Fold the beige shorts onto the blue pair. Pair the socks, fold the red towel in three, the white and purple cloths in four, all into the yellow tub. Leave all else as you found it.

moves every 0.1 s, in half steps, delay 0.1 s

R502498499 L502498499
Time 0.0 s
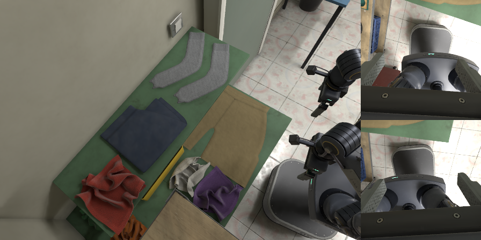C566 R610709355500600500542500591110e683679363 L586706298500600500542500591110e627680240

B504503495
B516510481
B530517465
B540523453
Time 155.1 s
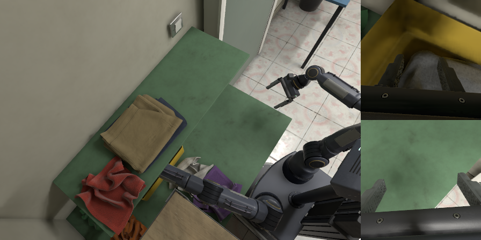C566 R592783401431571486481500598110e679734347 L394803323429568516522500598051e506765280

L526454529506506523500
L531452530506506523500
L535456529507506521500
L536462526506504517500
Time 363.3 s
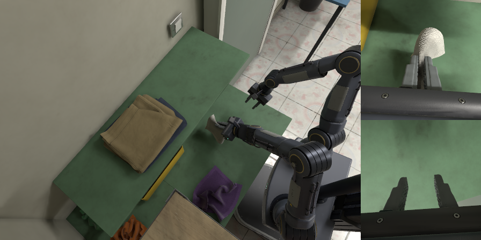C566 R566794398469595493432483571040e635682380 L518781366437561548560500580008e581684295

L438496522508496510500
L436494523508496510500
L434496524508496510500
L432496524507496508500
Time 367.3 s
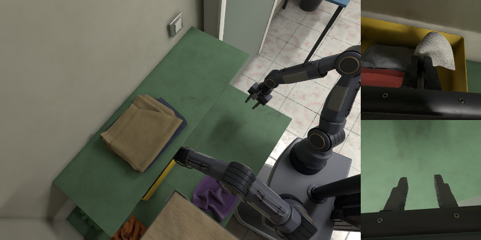C566 R566794398469595493432483571040e635682380 L435783343419542541545500589008e529705284

hold
hold
hold
hold
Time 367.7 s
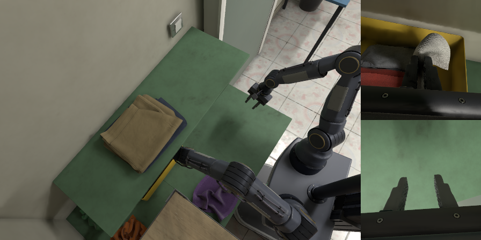C566 R566794398469595493432483571040e635682380 L435783343419542541545500589008e529705284

hold
hold
hold
hold
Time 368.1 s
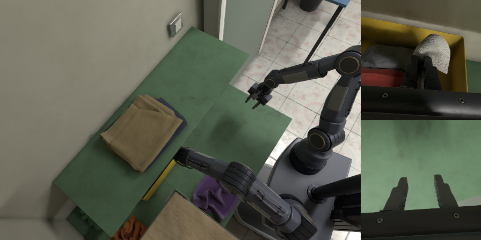C566 R566794398469595493432483571040e635682380 L435783343419542541545500589008e529705284

hold
hold
hold
hold
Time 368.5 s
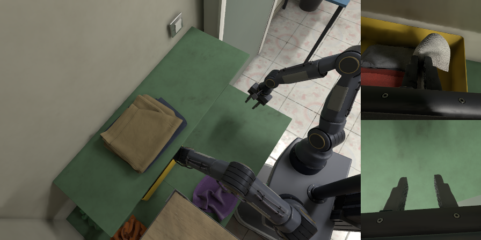C566 R566794398469595493432483571040e635682380 L435783343419542541545500589008e529705284

hold
hold
hold
hold
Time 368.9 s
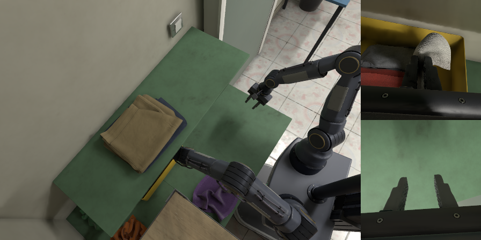C566 R566794398469595493432483571040e635682380 L435783343419542541545500589008e529705284

hold
hold
hold
hold
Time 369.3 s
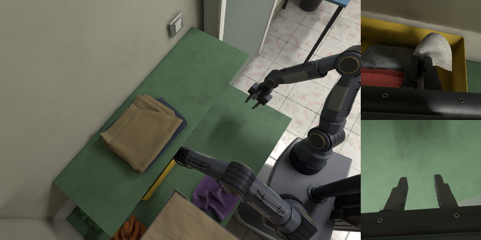C566 R566794398469595493432483571040e635682380 L435783343419542541545500589008e529705284

hold
hold
hold
hold
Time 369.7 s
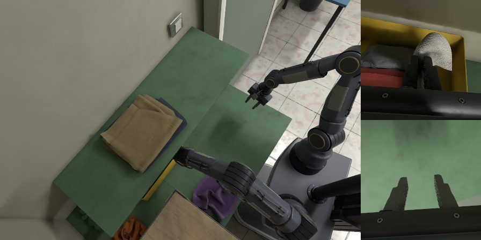C566 R566794398469595493432483571040e635682380 L435783343419542541545500589008e529705284

hold
hold
hold
hold
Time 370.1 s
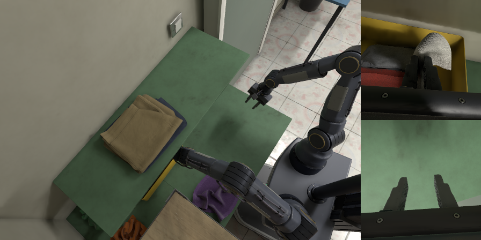C566 R566794398469595493432483571040e635682380 L435783343419542541545500589008e529705284

hold
hold
hold
hold
